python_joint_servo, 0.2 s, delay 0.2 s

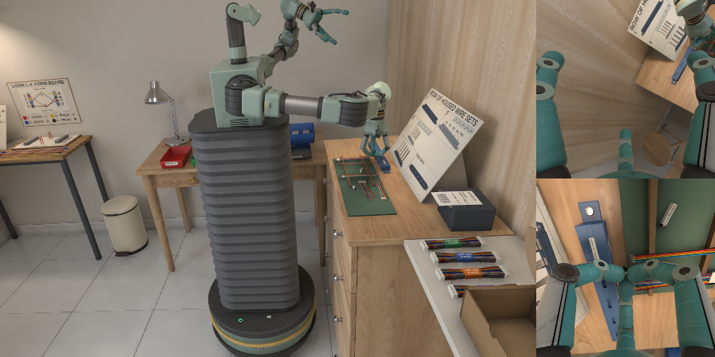R joints 84 19 -91 87 -130 108 69, 522 -70 994, -2 -4 -100, -81 58 0, 5, tips 0 -10 133, 10 6 133, -9 6 133. L joints 103 65 -37 130 -118 109 -98, 408 247 1430, 77 -40 -49, -56 -79 -25, 142, tips 0 82 147, 71 -41 147, -71 -41 147. Torso joints 467. Base. Camera 228 -1411 1588, -9 89 -45, 99 5 -9
right.servo_j([1.462, 0.335, -1.593, 1.525, -2.271, 1.886, 1.211])
right.gripper.move(0.005)
right.move_thumb(0.000, -0.010, 0.133)
right.move_index(0.010, 0.006, 0.133)
right.move_middle(-0.009, 0.006, 0.133)
left.servo_j([1.801, 1.138, -0.653, 2.271, -2.068, 1.894, -1.713])
left.gripper.move(0.142)
left.move_thumb(0.000, 0.082, 0.147)
left.move_index(0.071, -0.041, 0.147)
left.move_middle(-0.071, -0.041, 0.147)
torso.move(0.467)
base.move(0.000, 0.000, 0.000)

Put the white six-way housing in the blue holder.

right.servo_j([1.524, 0.246, -1.688, 1.453, -2.149, 1.765, 0.525])
right.gripper.move(0.000)
right.move_thumb(0.000, -0.007, 0.131)
right.move_index(0.006, 0.003, 0.130)
right.move_middle(-0.005, 0.003, 0.130)
